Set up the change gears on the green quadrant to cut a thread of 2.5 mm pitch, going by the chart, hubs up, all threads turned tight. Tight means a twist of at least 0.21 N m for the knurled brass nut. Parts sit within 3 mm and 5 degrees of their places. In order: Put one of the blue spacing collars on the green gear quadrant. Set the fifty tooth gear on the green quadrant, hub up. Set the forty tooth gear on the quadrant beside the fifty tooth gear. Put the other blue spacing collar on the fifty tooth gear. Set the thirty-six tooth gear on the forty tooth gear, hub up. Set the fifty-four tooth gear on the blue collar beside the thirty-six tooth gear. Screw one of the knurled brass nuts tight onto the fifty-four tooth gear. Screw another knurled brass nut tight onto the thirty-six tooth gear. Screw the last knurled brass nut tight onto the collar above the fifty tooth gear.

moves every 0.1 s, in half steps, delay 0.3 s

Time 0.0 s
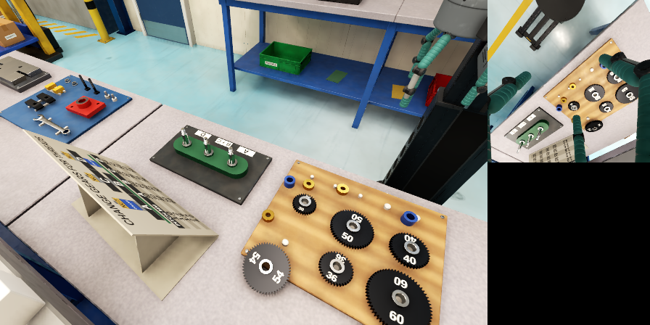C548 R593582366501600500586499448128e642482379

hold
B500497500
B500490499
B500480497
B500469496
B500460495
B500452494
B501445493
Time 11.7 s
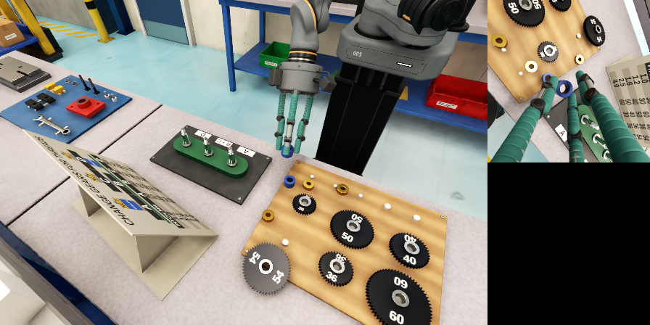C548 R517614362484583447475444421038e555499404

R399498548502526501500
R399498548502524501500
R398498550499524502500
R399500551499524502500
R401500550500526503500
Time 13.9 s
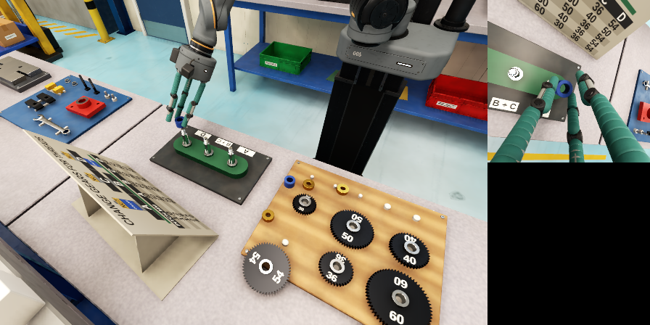C548 R442616398455583467433444451038e515512421

R501510498
R501520498
R501524498
R500526500
R500536500
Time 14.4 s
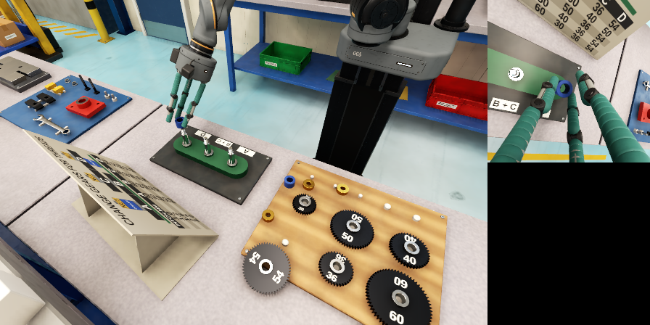C548 R442617398455583467433444451038e515513420

R502548501
R501550498
R503550497
R504542498
R504532498501500498500
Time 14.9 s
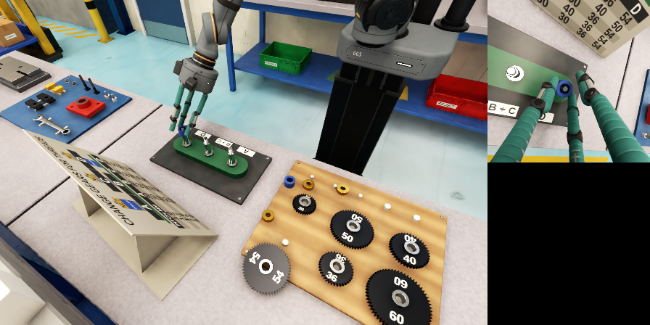C548 R442626398455583467433444451038e513520420

R504518498
hold
hold
R504502498501500498510
R504498498
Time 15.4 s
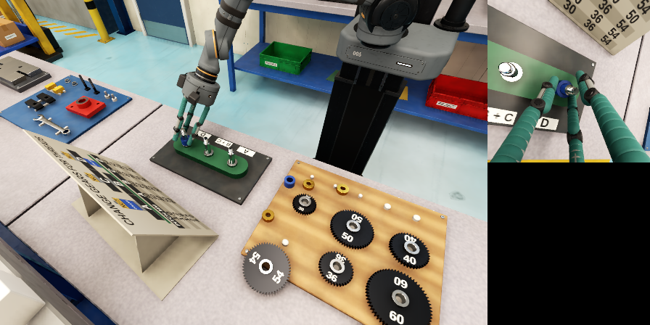C548 R442635398454583467433444451038e512528419

hold
hold
hold
hold
hold
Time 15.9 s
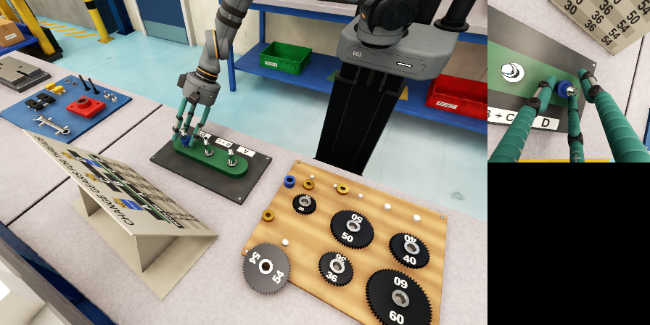C548 R442635398455583468433444451048e512528419

hold
R500476500
R500450500
R507428495
R520422488498500499500
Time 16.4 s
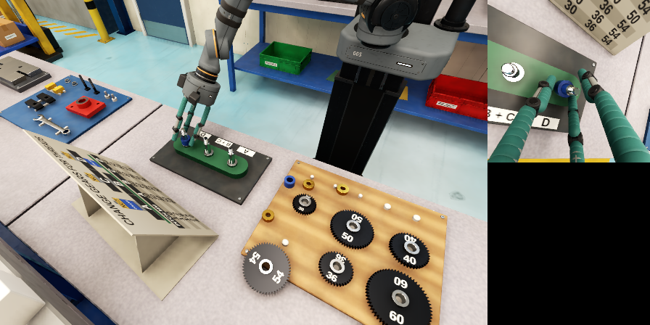C548 R442634398455583468433445451048e512528419

R547438469497498497500
R573466454498498493500
R587488443498498490500
R591498441495496488500
R593502442495496488500
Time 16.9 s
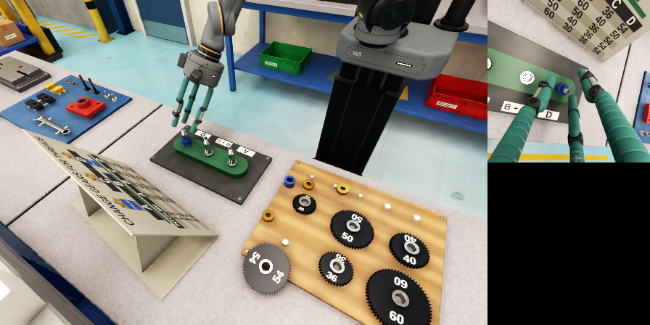C548 R449617393456583466432444452048e519513417

R592504444495496488500
R593504442495496488500
R593502442496496486500
R591502441496496486500e531482469
R590502443495496488500e534482472
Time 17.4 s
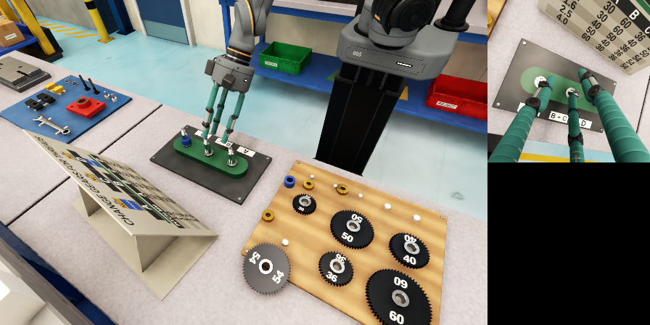C548 R474616378465585462429449452048e532506409

R592502444495496488500
R593502442495496488500
R593502442495496488500
R590502443495494488500
R590502443498484493500
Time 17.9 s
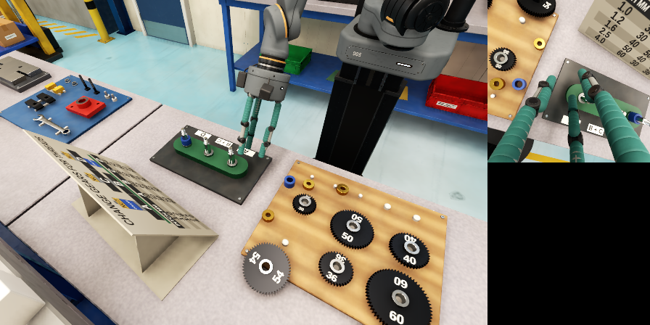C548 R499616363475587457425455452048e543501401

R592502444500472500500
R590504445499462507500
R590506445501454511500
R589510444501450514500
R585514443498450514500
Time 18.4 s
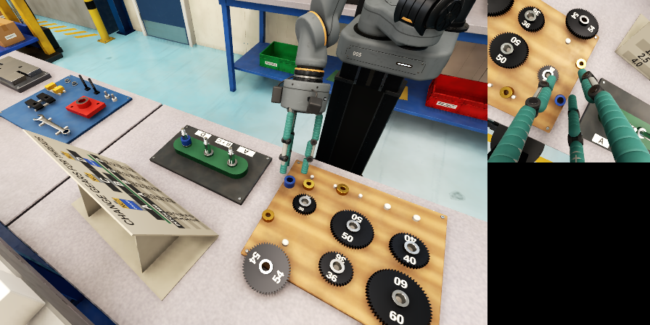C548 R523617347486587452431457442048e556500393

R580522445497450516500
R577530449497452516500
R568542453494452516500
R556552458494452516500
R536552470494460513500
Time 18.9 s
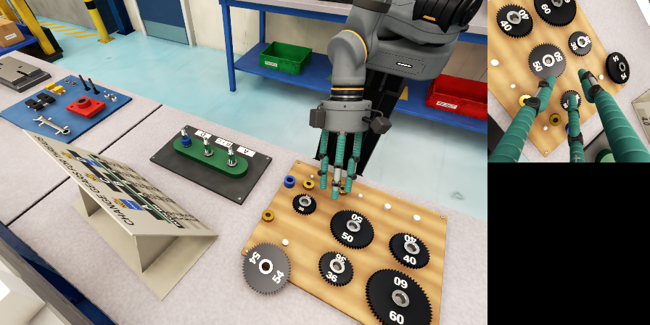C548 R547621332497585448471450419048e568504385

R517544483494470510500
R505524494496484507500
R501506498
hold
hold
